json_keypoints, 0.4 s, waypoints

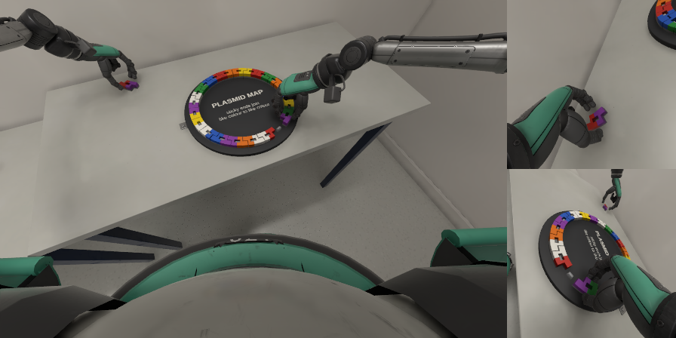R 487 -121 40, 1 0 -100, 43 90 1, 25, tips 15 27 124, 24 67 125, 6 67 125, -10 42 56, -22 42 51. L 667 405 30, 0 1 -100, -92 39 0, 46, tips 15 -17 124, 24 -78 125, 6 -78 125, -10 -40 66, -21 -39 60. Base. Head -2 58. Camera 107 -3 448, 44 -2 -90, -4 -100 0
{"right": {"points": [486.7, -121.6, 159.7, 477.8, -141.3, 39.6, 497.1, -100.8, 39.9], "thumb": [15.2, 26.8, 124.2], "index": [23.6, 66.7, 125.1], "middle": [6.1, 66.7, 125.1], "ring": [-10.4, 42.3, 56.0], "little": [-21.9, 41.7, 50.9]}, "left": {"points": [666.7, 403.7, 149.5, 636.4, 417.7, 29.7, 696.8, 391.8, 29.4], "thumb": [15.0, -16.9, 124.0], "index": [23.6, -77.5, 125.1], "middle": [6.3, -77.8, 125.0], "ring": [-9.7, -39.9, 66.1], "little": [-21.5, -39.1, 59.7]}, "base": [0.0, 0.0, 0.000], "head": [-0.043, 1.017]}

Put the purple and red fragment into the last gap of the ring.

{"right": {"points": [486.6, -123.5, 149.7, 480.8, -136.8, 29.6, 493.9, -109.3, 29.8], "thumb": [17.1, 48.1, 117.4], "index": [22.5, 56.7, 122.1], "middle": [5.4, 56.5, 121.0], "ring": [-9.7, 41.9, 56.2], "little": [-21.5, 41.6, 50.8]}, "left": {"points": [666.4, 403.7, 141.5, 640.0, 416.3, 21.6, 693.1, 393.3, 21.5], "thumb": [15.5, -18.5, 124.0], "index": [23.6, -75.3, 126.1], "middle": [6.3, -74.2, 125.0], "ring": [-9.7, -39.9, 66.3], "little": [-21.3, -39.1, 59.7]}, "base": [0.1, 0.1, 0.000]}
